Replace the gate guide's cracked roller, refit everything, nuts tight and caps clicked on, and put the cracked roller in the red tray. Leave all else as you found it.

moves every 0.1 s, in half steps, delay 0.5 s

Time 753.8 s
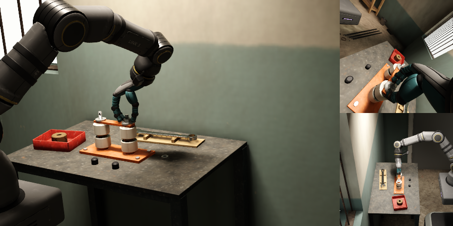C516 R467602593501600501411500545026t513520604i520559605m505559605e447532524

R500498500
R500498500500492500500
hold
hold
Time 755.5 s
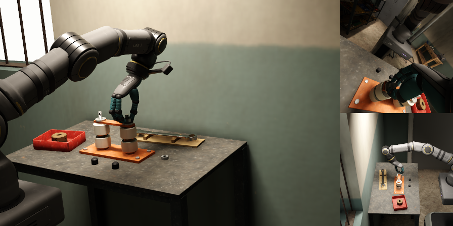C516 R467602593500600500419500442015t513527604i520554605m505555605e446550544

R500498497501642502500m500494498
R499498498501642502500
R499500498500644500500
R499500498500644500500
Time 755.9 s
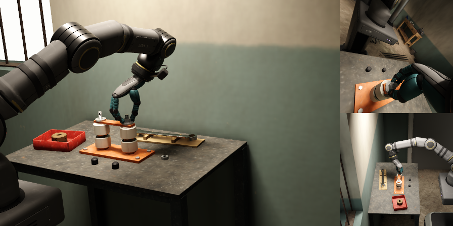C516 R467603593501600500400501495014t511527604i520553605m505555605e449542534

R498500497500642500500
R498500497502638499500
R498500497502620499500
R497500500500602500500
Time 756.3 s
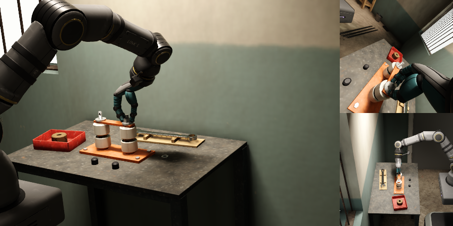C516 R467602593500600500434500575014t511526604i519552605m506553605e440524517

R497500500500586500500
R496500501500578500500
R497500502502576499500
R497500502503574500500
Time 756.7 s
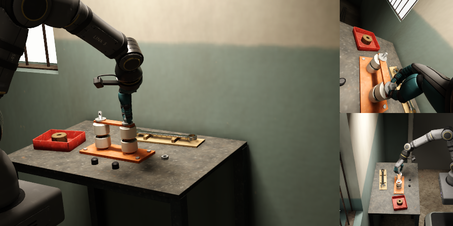C516 R467602593500600499498501600014t510526604i519552605m506554605e428516514

R497500502500576500500
R497500502500590500500
R498500504499610498500
R499498506499628498500
